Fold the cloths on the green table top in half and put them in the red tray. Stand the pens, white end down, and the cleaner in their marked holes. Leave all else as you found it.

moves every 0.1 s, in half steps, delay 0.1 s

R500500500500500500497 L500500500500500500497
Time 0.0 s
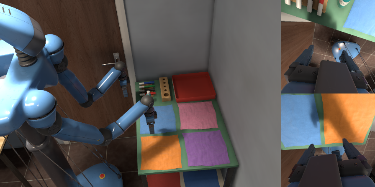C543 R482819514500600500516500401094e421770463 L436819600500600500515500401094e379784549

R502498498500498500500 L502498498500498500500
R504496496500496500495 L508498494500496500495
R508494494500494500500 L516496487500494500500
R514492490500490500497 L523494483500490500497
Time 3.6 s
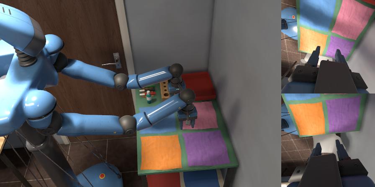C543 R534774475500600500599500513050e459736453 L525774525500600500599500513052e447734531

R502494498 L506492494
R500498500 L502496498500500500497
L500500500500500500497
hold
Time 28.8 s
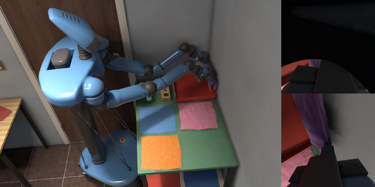C543 R595812606573568503568426503002e484781563 L593812655573568503568427503003e479806640

R498530500 L498530500
R496526498 L496526500
R494524498 L494524500
R492522498 L492522500500500502500
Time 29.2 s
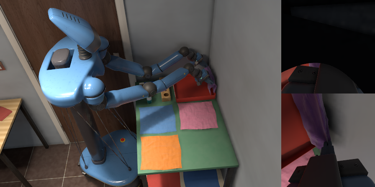C543 R595819606574567503567426503002e483783563 L593819656574567503567426503003e477810639

R490520498500500502500 L490520500
R490520498 L488518500500500502500
R488516498500500504500 L488518500500500502500
R486516498 L486516500500500504500
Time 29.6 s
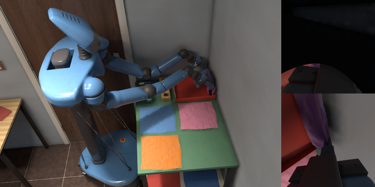C543 R593823606573568503568427503002e482787562 L591824655573568503568427503003e475812639

R486514498500500504500 L484514501500500506500
R484514499498500506500 L484512499500498506500
R482512497498502508500 L482512499498498508500
R480512497500502508500 L480514499498500508500
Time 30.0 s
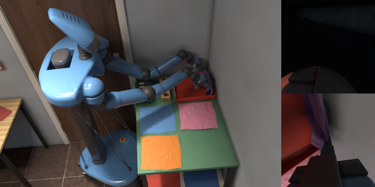C543 R590827606570571504571429504002e480790562 L588827655571571503571429503003e473814639

R480514499500500508500 L480514501500500508500
R480516499498500508500 L480514501500500508500
R480516497498500508500 L480514499500500508500
R480516497500500508500 L480516499500500508500
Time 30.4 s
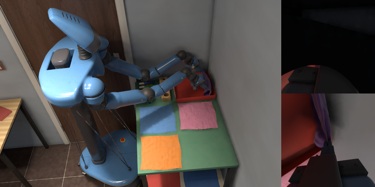C543 R586830605566575503575434504002e479793562 L583830655566575503575434504003e472816639

R478516499500500508500 L478518499500500508500
R478516499498500508500 L480516499500500508500
R488510498 L486510500
hold
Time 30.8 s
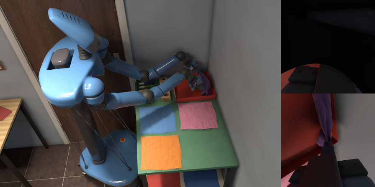C543 R581834605561579503579439504002e478797561 L579834655561579503579439503003e470818639

hold
hold
hold
R488508498500502504500 L490508500500500504500
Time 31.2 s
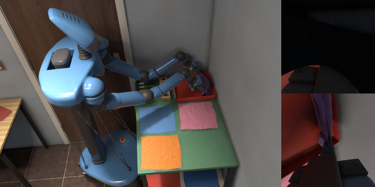C543 R581834605561579503579439504002e478797561 L578835655561579503579439503003e470818639

R478516499500502508500 L480516499500500508500
R476520499498500508500 L476520499498500510500
R478518497498500508500 L478518499498500508500
R478516497498500508500 L478516499500498508500
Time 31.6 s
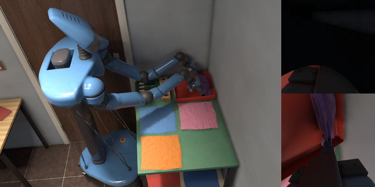C543 R577838605557582502582443504002e476799561 L574838655556583502582444504003e469819639

R478516499500500508500 L478516499500498508500
R478516499500500508500 L478516499500500508500
R480516499498500510500 L480516501500500508500
R480516499498500510500 L480514501500500508500
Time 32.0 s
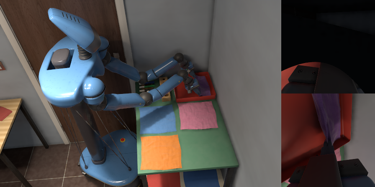C543 R572842605552585503585448504002e475802560 L570842654552586502585448504003e467821638

R478514499500500508500 L478514501500500508500
R478514497500500508500 L478514499500500510500
R480514497498500508500 L480514499500500508500
R482512499498500508500 L482512499500500508500
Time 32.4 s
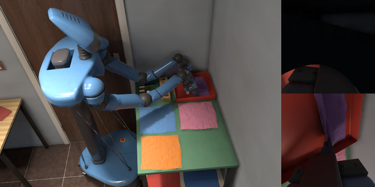C543 R568845604546589503589454504002e474804560 L565845654546589502589454504003e466822638

R484512499 L484512501500500506500
R490508498500500504500 L490506500500500504500
R492504498 L492504500
L496500500500500502500
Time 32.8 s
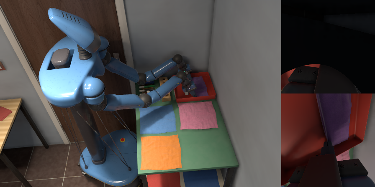C543 R565847604543590502590457504002e473805560 L562847654543590502590457504003e464823638

hold
hold
R500500500498502502520 L500500500500500500519
hold
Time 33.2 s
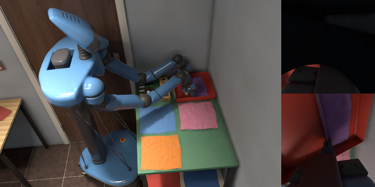C543 R564847604542590502590457504002e473805560 L562847654542591502591458504003e464823638

R500498500500500500500
L500498500
hold
hold
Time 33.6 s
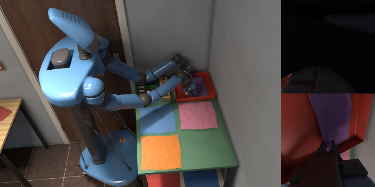C543 R564847604542591502591458504022e473805560 L562847654542591502591458504022e464823638

R498498500
R496496500 L498494500
R494492500 L494490498
R492486498500500502500 L490486498500500502500
R490480498 L488482498
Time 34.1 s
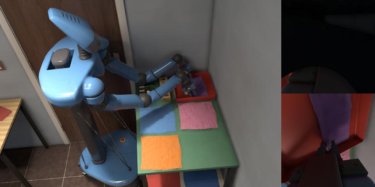C543 R564846604542591502591458504022e473805560 L562846654542591502591458504022e464823638

R490478498500500502500 L490478500500500502500
R490478500500500504500 L492478500500500504500
R492476500 L494476500
R496474498498500504506 L494476498500500504506
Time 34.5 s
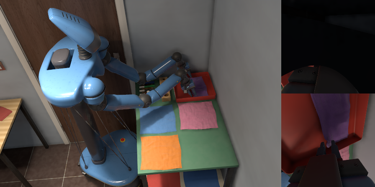C543 R562842604540592502591460504022e473805560 L559842654540592502591460504022e465823638

R498474496498500508500 L496474496498500508500
R500470494500500510512 L500470492498500510512
R500470490500500510500 L502468490500500510500
R502472486498500512518 L502472488500500512506
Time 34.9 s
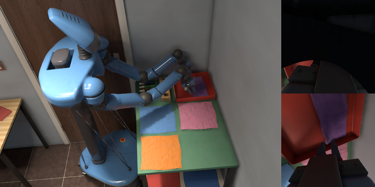C543 R561836604535593502593465504022e475801561 L559836653536593501593464504034e469819639

R501474484498500512500 L500476486498500512500
R500482488500500508500 L500484488498500510500
R500492494500500504500 L500492494500500504500
hold
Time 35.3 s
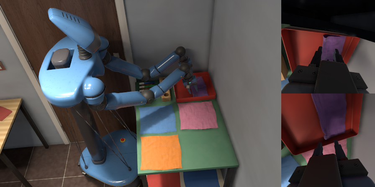C543 R561831601528596501596472504040e479796560 L559831651528596501596472504040e474814638

hold
R498500500
hold
hold
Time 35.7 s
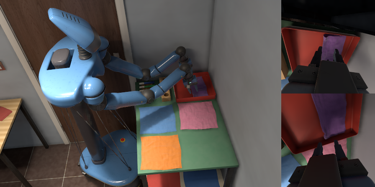C543 R561831600528596501596472505040e479796560 L559831650528596501596472504040e474813638

R500496488500500504500 L500496488500500504500
R501494476500500506503 L501492474500500506503
R501492464500502508500 L503490464500500508500
R500492456500502508505 L503492458500500508505
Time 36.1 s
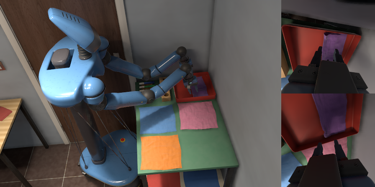C543 R561830598525597501597475504040e480795559 L559831648525597501597475504040e475812636

R500492452500502508500 L502492452500502508500
R498494446500502508500 L502492448500502506503
R498494444500502506500 L504494442500502506500
R500496440498502506503 L504496440498502506500
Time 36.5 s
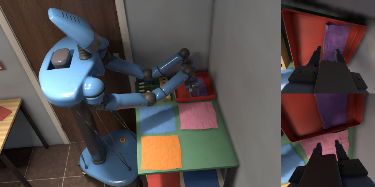C543 R561829588519598501598481503045e482797554 L560829638520598501598480503047e478809631

R500496440498502506500 L504496440498502506500
R500496440500502506500 L504496442500502506503
R500498444500502506500 L502498444500502506500
R500500446500500506500 L502498446500502506500
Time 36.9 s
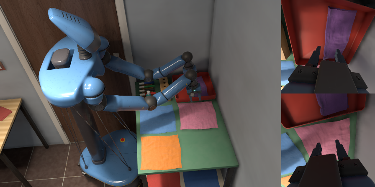C543 R561828574515599501599485501048e483800547 L561828624515599501599485502050e480806625

R500500446500500508500 L502500446500502506500
R502502446498502508500 L502502446500500506500
R502504444498502506500 L504504444498500506500
R502508440500502506500 L504506442498502508500
